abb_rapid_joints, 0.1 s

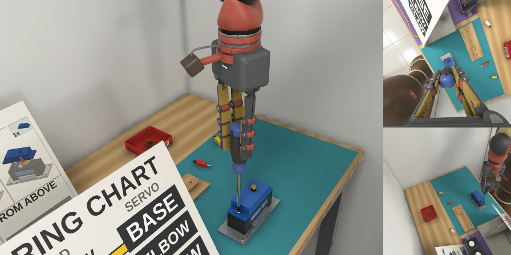R joints -9 3 35 104 1 39 127, 492 76 217, -1 1 -100, 88 -48 -2, 31. Torso joints 269. Camera 238 565 613, 49 -68 -55, -83 -56 -5
MoveAbsJ [-9.0,2.7,34.9,104.3,0.8,38.7,127.2], vmax, fine, tool0;
g_MoveTo 30.5;
Set_torso [268.8];

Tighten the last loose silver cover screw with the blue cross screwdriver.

MoveAbsJ [-9.0,2.2,35.2,104.9,0.5,37.7,149.9], vmax, fine, tool0;
g_MoveTo 21.5;
